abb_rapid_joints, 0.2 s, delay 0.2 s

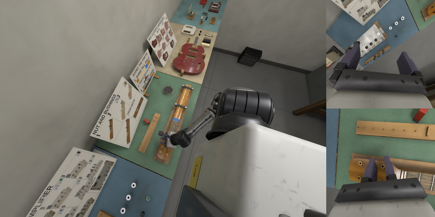R joints -18 42 -52 121 -26 -52 -119, 225 -171 92, 60 17 -78, 27 -96 0, 21. L joints 38 113 -31 144 -74 63 -9, 294 376 535, 25 -16 -95, -74 -67 -8, 94. Torso joints 692. Base. Head -69 66. Camera 182 -56 889, 15 -39 -91, -93 -36 0
T_ROB_R: MoveAbsJ [-18.5,42.1,-52.2,120.7,-25.9,-51.9,-119.1], vmax, fine, tool0;
T_ROB_R: g_MoveTo 21.4;
T_ROB_L: MoveAbsJ [37.7,113.2,-30.7,143.8,-73.9,63.3,-8.7], vmax, fine, tool0;
T_ROB_L: g_MoveTo 94.0;
Set_torso [692.4];
Set_base [0.0,0.0,0.0];
Set_head [-68.7,65.5];

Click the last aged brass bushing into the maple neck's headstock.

T_ROB_R: MoveAbsJ [-27.9,47.3,-49.5,133.9,-36.0,-54.4,-116.2], vmax, fine, tool0;
T_ROB_R: g_MoveTo 79.4;
T_ROB_L: MoveAbsJ [37.7,113.2,-30.9,143.9,-74.0,63.2,-8.6], vmax, fine, tool0;
Set_base [0.0,0.1,0.0];
Set_head [-68.6,65.5];
